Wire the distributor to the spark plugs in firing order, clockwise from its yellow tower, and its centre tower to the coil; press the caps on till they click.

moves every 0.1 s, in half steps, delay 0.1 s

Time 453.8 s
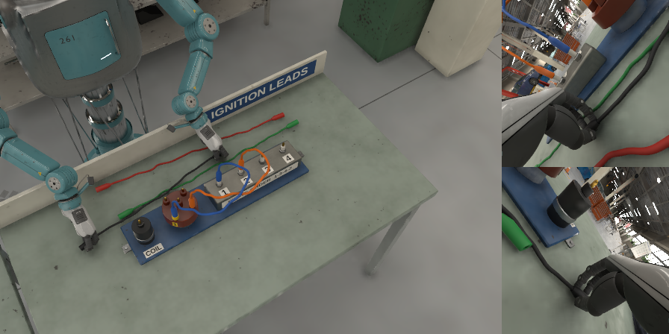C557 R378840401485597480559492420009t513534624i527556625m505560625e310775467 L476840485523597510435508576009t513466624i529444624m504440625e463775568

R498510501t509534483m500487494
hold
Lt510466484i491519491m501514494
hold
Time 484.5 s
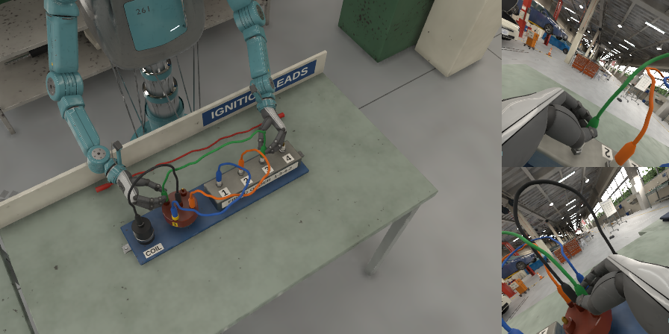C557 R438807426597526503504499400010t511537623i518562624m500561625e356782510 L515810470455533417411497546009t517465624i521441626m505442625e504780591

R499526507 L492526502t506458476m499512494
R500530509 L490528502
R499534512 L488532503t505459476i498538479m500513493
R501534511 L488536503t504459476i497536481m501514493
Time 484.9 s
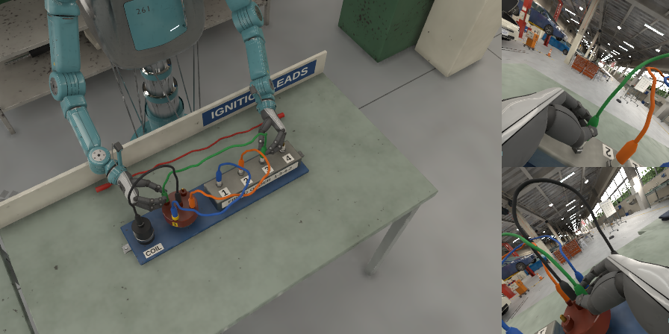C557 R438809426597525503503499400010t513537623i520562624m500562625e358782511 L515811470456532416411498546008t518464623i521439627m504442625e502781590

R502536513t509541475i500474488m505484493 L486540504
R502536513 L486540504
R502536513 L488534503
hold
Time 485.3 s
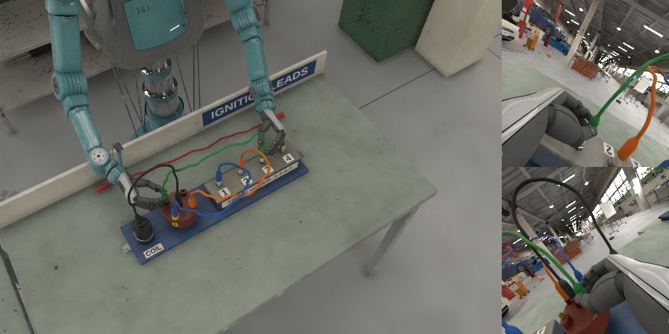C557 R437810427597525502503498400010t516538623i522563625m504563625e360783512 L515812470456532416411498546008t518463623i523439627m505440625e501781590

R502532510
hold
hold
R502528510 L490530502
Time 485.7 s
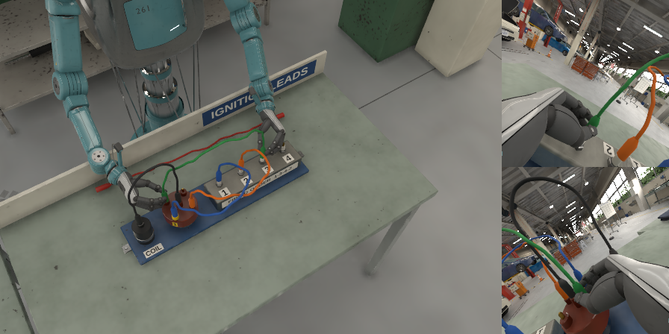C557 R437810427597525502503498400010t517539623i522563625m505563625e360783512 L515812470456532416411499546008t518463623i524439627m506440625e500781590

R503526507 L492526502
R503520505 L494520501
R502512504 L496514500
R503506501 L497506499
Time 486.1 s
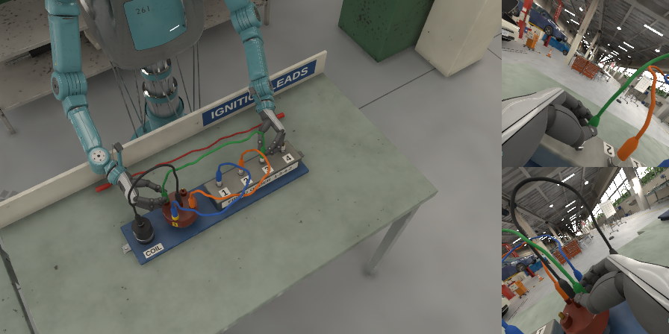C557 R437810427597525502503499400010t516538623i522563625m505563625e359783512 L515812470456533416411498546009t518463623i524439627m505440625e501781590

R502500499 L499500498
R502498499 L501498497
R501496497 L501496497
hold
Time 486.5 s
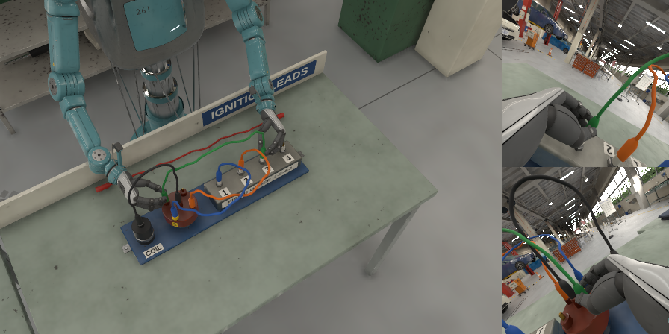C557 R437809426596526503503500400010t515538623i521563625m505563625e357782511 L515812470456534417411497546008t517463623i523440627m505440625e502781590

hold
hold
hold
Rt504522490i499486495m500491496 Lt503477491i497519493m500508497
Rt501500500i500499500m500499500 Lt501500500i501500500m500501500
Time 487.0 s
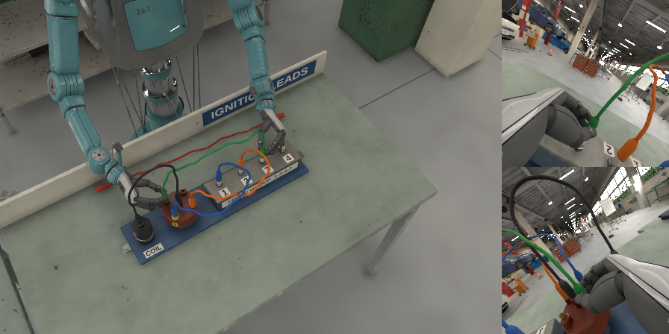C557 R438809426596527504504500400010t514538623i521563625m504563625e357782511 L515812470455534417411496546009t516464624i522440627m505441625e503781590

Rt500499500i500501500m500501500 Lt500501500i501499500m500499500
Rt500499500i500502500m500502500 Lt500501500i501498500m500498500
Rt501500500i500502500m500502500 Lt500501500i500498500m500497500
Rt501499500i500503500m500503500 Lt501501499i500498499m500497500
Rt501499499i500502500m500502500 Lt501505500i499494499m500493500
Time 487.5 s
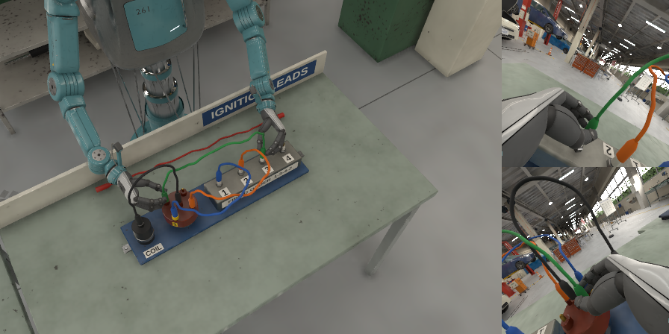C557 R438809426596526504504500400016t514534624i521565625m504565626e357782510 L515811470455534417411496546015t515467624i523437627m505438625e503780590

Ri500500499m500499500 Lt500505500i499497499m500495500
Ri500498500 Lt499503500i499499499m499498500
Ri500496500 Lt499501500i499501499m499502500
R498500501t500499500i500498500m500501500 L502500504t499501501i499500500m499501500
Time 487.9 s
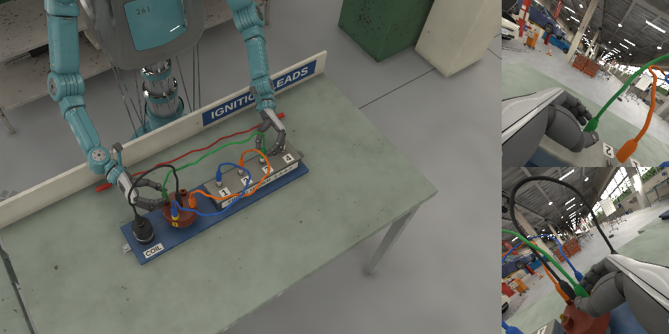C557 R438809426596526504504500400017t514533623i521566624m504565626e357782510 L515811470455534417411496546023t515471624i522434626m504433625e503780590

R494500501t500495501 L503498507
R485494501 L507492514t500501500i500499500
R476488500 L510482522
R468478502i500500501 L510474531e531494538
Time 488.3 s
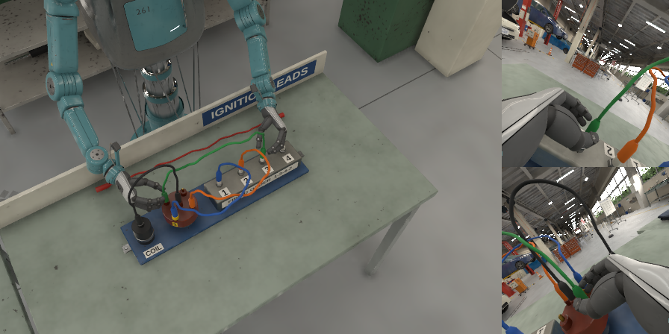C557 R436808426596527504504500400021t514530624i521564624m504566626e356782511 L516810472455534417411496546024t515473625i521434626m504434626e504780592

R461468507i500501501 L506464541e533494551
R455460517t501498501i500502501 L498460552m500499500
R453456531499500503500e408470506 L485458562
R455462539498498505500e402456503 L475466565503502496500
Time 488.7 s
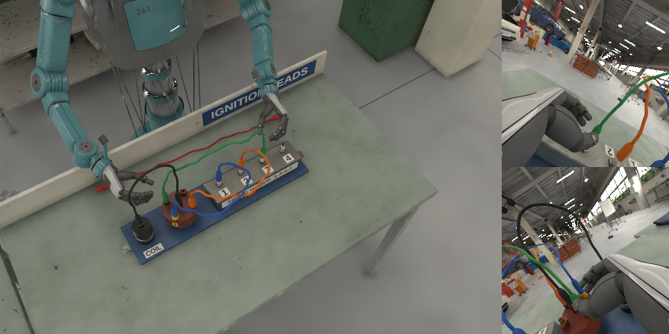C557 R427801429596527503503500400023t515528624i521566625m504566626e345780511 L516802481455534417411496546024t515473624i521433626m504433626e510780602

R456472543498496510500e408446497 L473476564506504493500
R460484537500492518500e421436489 L483484557511508490500
R465494528499490525500e436426477 L496492546517510485500
R467498518497488530500e453426471 L510498535522514481500
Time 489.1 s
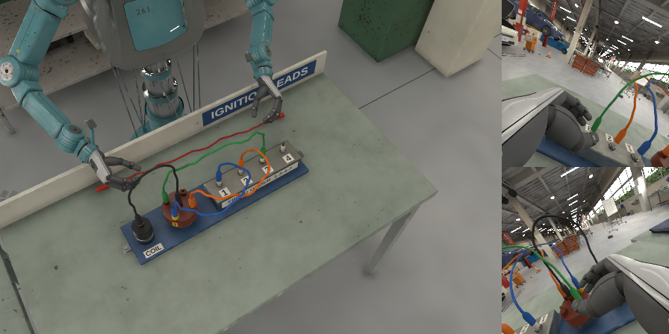C557 R418796437593537506507500400024t515527625i521566626m504566626e325768511 L512798494455542421413498549025t515473624i521433626m504433626e514779616

R468502511498486532500e465436477 L516504530523516478500
R467504509496486533500e474448483 L523504529524516475500
R467504509497488535500 L523504529526514475500
R468504511497488535500 L523504529526514476500
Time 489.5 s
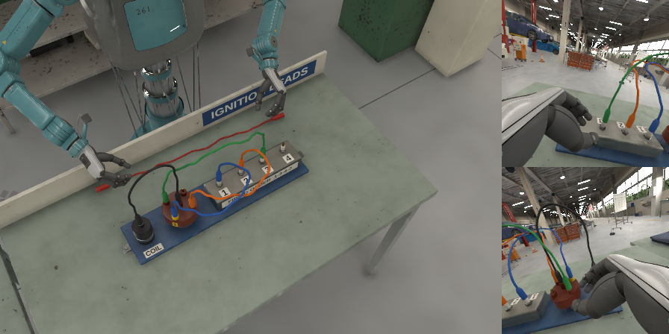C557 R411797439583555512515499401024t515527625i521566626m504566626e317755506 L515799501456559433418503557025t515473624i521433626m504433626e525768619

R469504508497486535500 L520506528526516476500
R469504508497486535500 L519504526526516476500
R467506509497486535500 L519504526526516476500
R468506511496488533500 L520504528526516476500
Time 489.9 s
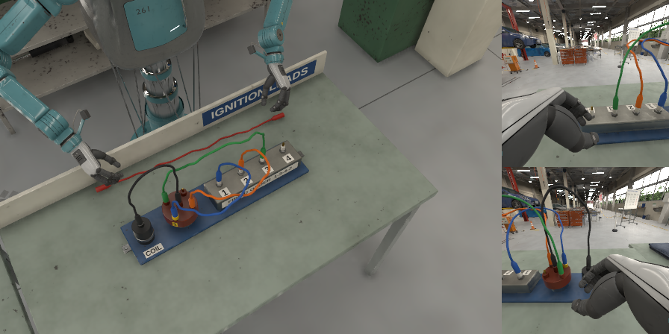C557 R403799442562577518525502403024t515527625i521566626m504566626e314747504 L520801508462580453426505567025t515473624i521433626m504433626e532757619

R469506510496488533500 L520504528526516475500
R469506510497486535500 L519506526526514475500
R469508510497486535500 L518506525526514476500
R469512510497486535500 L519510526526516476500
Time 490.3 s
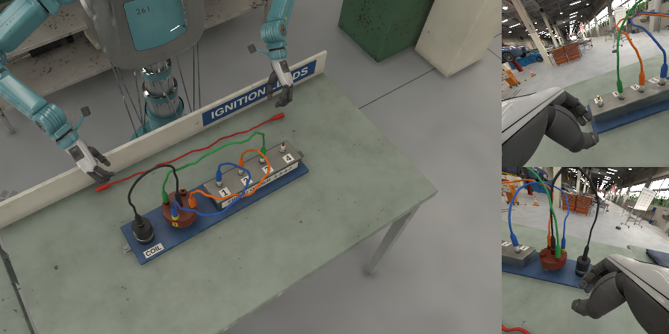C557 R395801444539590520533507406024t515527625i521566626m504566626e313742503 L525803515474593473435504576025t515473624i521433626m504433626e535751619

R469516510497488535500 L517514527526516476500
R469520510497488535500 L517520527526514475500
R470526512496488533500 L517524527526514475500
R470530512496486533500 L519528526526514476500
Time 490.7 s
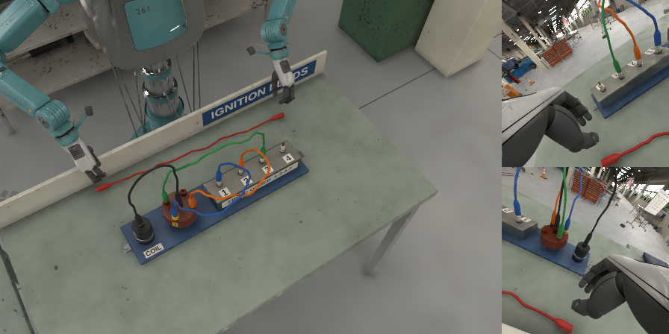C557 R387805446514597520539513409024t515527625i521566626m504566626e313741502 L529806521490599493444500583025t515473624i521433626m504433626e537748617

R470536512496486533500 L517532525525514477500
R473542508497488530500 L514540524523514478500
R479550508497492526500 L514548520518512482500
R485556505498494519500 L510554515514508487500e495512485
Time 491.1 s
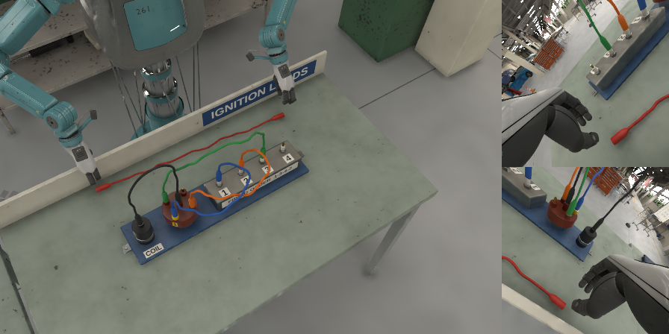C557 R380813448490598517543520412024t515527625i521566626m504566626e315744501 L533814527506599510453494588025t515473624i521433626m504433626e537749614

R491558504499496512500 L504558509509504491500
R495550503 L502550504505502496500
R498536501 L501538502
R501522502 L500522500
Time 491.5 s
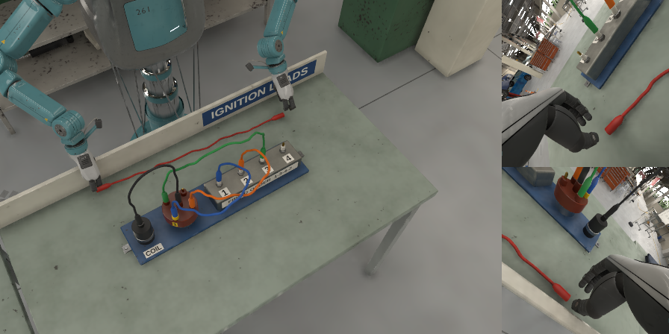C557 R378824449482597516544523413024t515527625i521566626m504566626e318750501 L535825529512598516455491589025t515473624i521433626m504433626e535752611

hold
R500502500 L500502500
hold
hold
R504508503 L496506497
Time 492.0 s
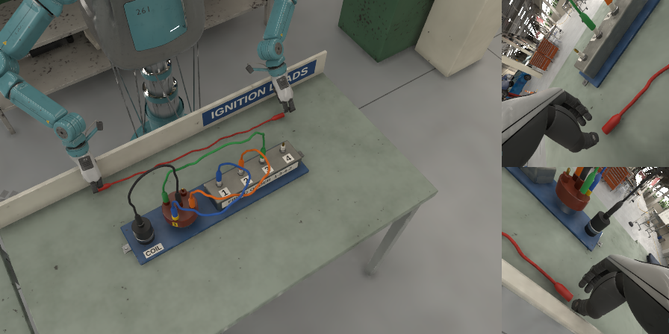C557 R378826449482597516544523413024t515527625i521566626m504566626e319751501 L535827529512598516455491589025t515473624i521433626m504433626e534753611

R508516503503500501500 L491512495
R513528505505500502500 L486522493
R516536506505500502500t500504500i500496500m500496500 L483530493
R515542508504500503500t500506500i500494500m500494500 L482536491
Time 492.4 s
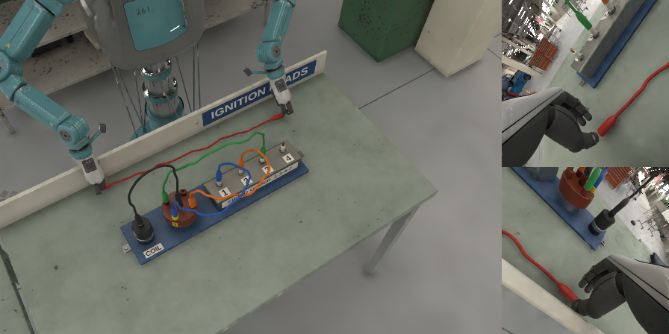C557 R380829450482597518544525413024t515527625i521566626m504566626e321754501 L533829528511598516455491589025t515473624i521433626m504433626e533755610

R512540507504500503500t500506500i500494500m500494500 L482538491t500498500i500503500m500503500
R509532505t500505500i500495500m500495500 L487534495t500496500i500506500m500506500
R505520502t501511497i499492498m500496498 L490528498t500496500
R503510501t501515495i499490496m500495497 L495518498t500496500i500506500m500506500
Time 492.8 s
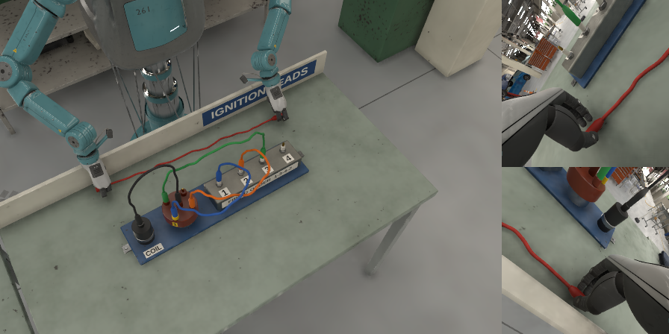C557 R383838451480596521543528414010t515534625i521559626m504559626e325759501 L529837527512598516455491589018t515470624i521437626m504437626e530759607

R499508503t500501500i500500499m500499500 L497512499t500497500
Ri501501501m500500501 L500506500t500496501i500501500
R499506503t501503499i500499500 Lt501494498i499505498m500503498
R502504499t501507498i500497500m500500499 Lt502480492i499514494m501507496
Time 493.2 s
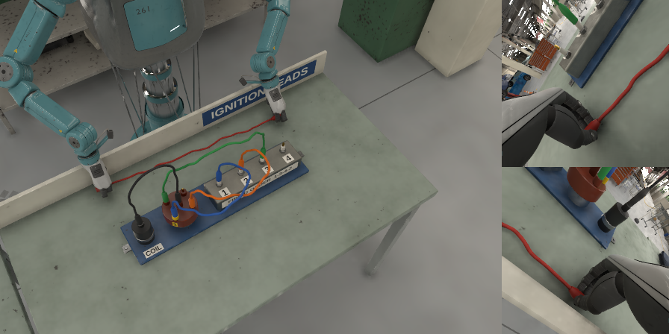C557 R383838451480596520543527414009t515534625i521558625m504558625e326760502 L529839526512598515455491589013t515468625i521440626m504441626e529761606

R504502494i500497499m500500499 Lt503473488i499519492m501509495
R510500484 L500504500t503477491i499516494m501507497
R518500472 Lt503475490i499517493m500508497
R527500458 L501502497
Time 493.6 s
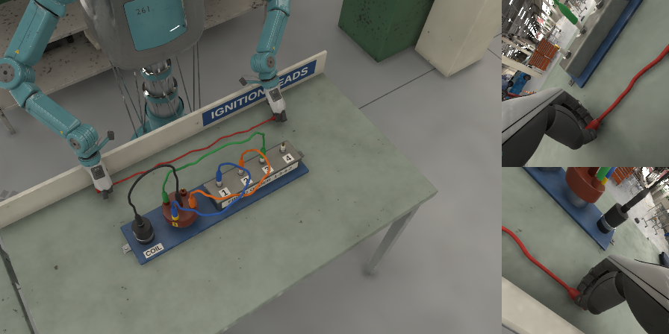C557 R384838449480596521543527414005t514537624i521556625m504558624e327760501 L529839526512598515455491589009t515466624i521442625m505442625e529761606

R532502451t501494501i500507501m500504501 L504500494t503477490
R532506451t502489500i500512501m500510501 L509498487t503479492i499515494m500507497
R529508458t502486501i500511501 L514498478t502485495i499510496m500505498
R520504468t500493500i500507500 L515498475t501495499i499503499m500502499
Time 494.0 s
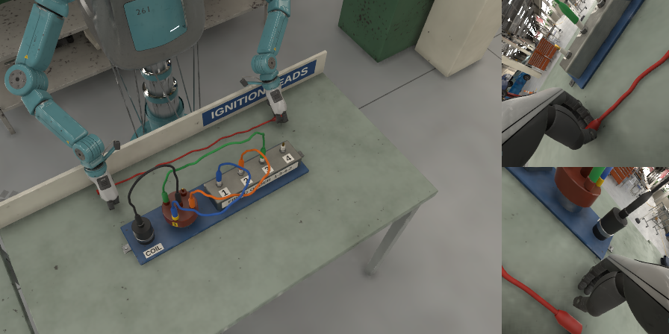C557 R390838440480596521543528414014t515532624i521561625m504562625e337763497 L530839525512598516455491589009t515466624i522442625m504442625e529761605

R512504479 L516500477t500501500i500499500m500499500
L513502481t500501500i500499500
R503502496496500500500t500501500 L507504488t500501500i500498500m500498500
R501502502489500501500 L504504494t500501500i500497500m500497500e500496491
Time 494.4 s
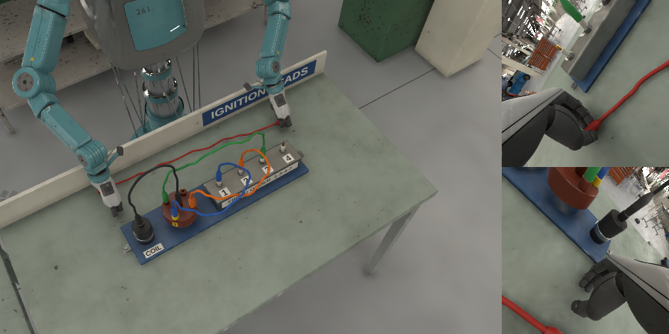C557 R393839435480596521543527414027t515525624i521567625m504568625e343764495 L533839520511598516455491589014t514469624i522441625m504441625e528761601

R499502503482498500500 L502506499t500504500i500494500m500493500
R500504504474498501500i500501501 L500504500498500496500t501505500i500493500m500493500
R498504505470498501500 L499504503497500493500t501505499
R499504507469498499500 L499502503496500491500
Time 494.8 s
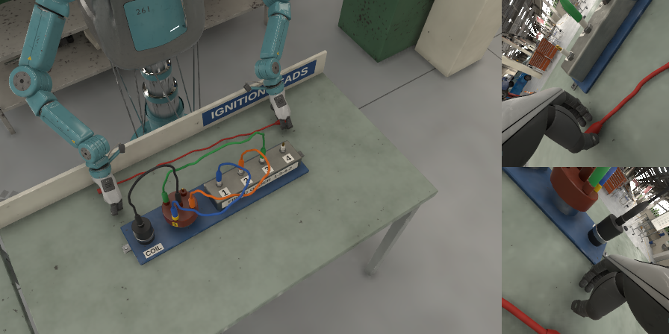C557 R393839436479598506544514411026t515526624i521567625m504568625e339765498 L533839520513598515455492589026t515475624i522434625m504434625e528761600

R501504506472500498500 L498502501495500489500t501501500
R500504504479500499500i500502500e488506512 L498502501495500489500t500499500i499499500
R501502502487500500500 L498500501496500491500t500498501
hold
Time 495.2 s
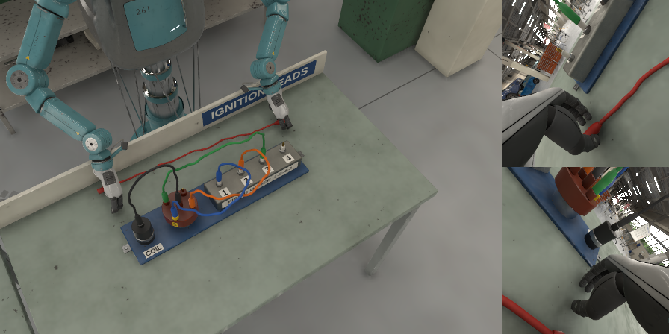C557 R393840436480597488545498411027t515526624i521568626m504568625e335767502 L533840520520597512454499589029t515476624i521432625m504433625e527762601

R501500502498500501500i500499500 Lt500498500
R500500500 Lt500498500
Lt500498500
hold
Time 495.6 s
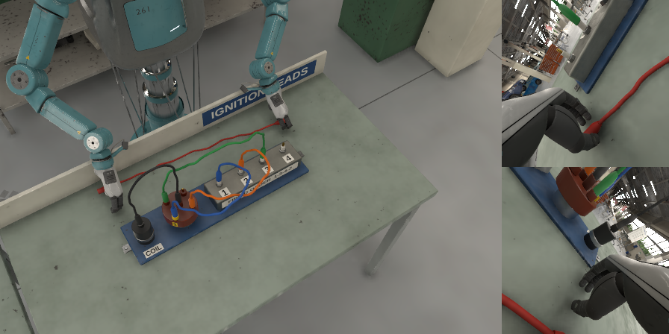C557 R393840436480597486545497411027t515526624i521568626m504568625e334767502 L533840520521597511454500589028t515475624i521432625m504433625e527762602

hold
R498494501502500499500i500499500 L500502500t500499500
R497486504506500499500t500505499i500496499m500498499
R493478508512498497500t500501500i500499500m500499500 L498504501
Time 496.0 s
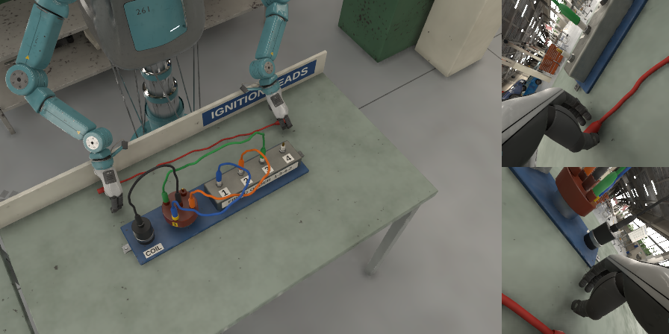C557 R393839436480597487545497411026t515526624i521567626m504568625e334767502 L533840520521597511454500589027t515474625i521432625m504433625e527762602

R488476517518498496500t500505499i500496499m500498500 L498504501500502500500
R480476527524498495500t500499500i500501500m500500501 L498504501
R475480536527498496500 L498506501i501500500
R472490540526498494500 L498508501500500500500
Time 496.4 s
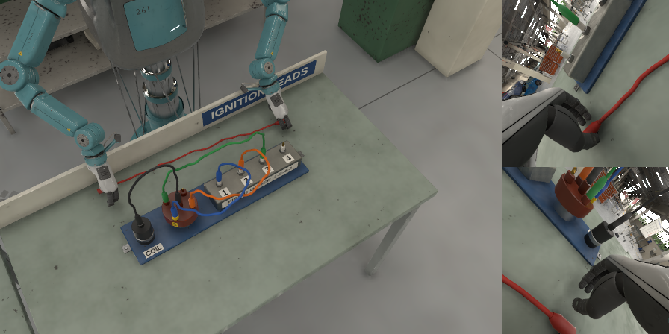C557 R390834441483599501546509412022t515529624i521565625m504566625e330762501 L533840520522597511455500589027t515474625i521432625m504433625e527763602

R472504540522500496500 Li501502500m500503500
R479514530514500498500 L496508502500500500500i500503501m500505500
R488520521508500498500
R494524512 Li500504500m500505500
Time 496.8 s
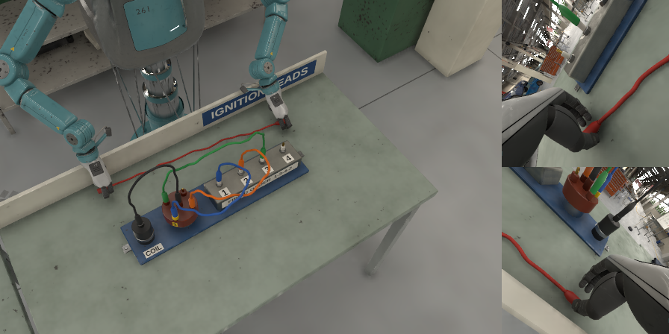C557 R385835449486598514547519414024t515527624i521566625m504567626e324757501 L533840520522597510455501589024t515474625i521434625m504436625e527763602

R496524506t500501500i500498500m500496499 Li501506500m500505500
R498520501t500503500i500496500m500494499 Li501507500m500505500
R499512498i500496500 Lm500504500
R502506499t500503500i500496500m500497500 Lt500497500i500503499m501500500
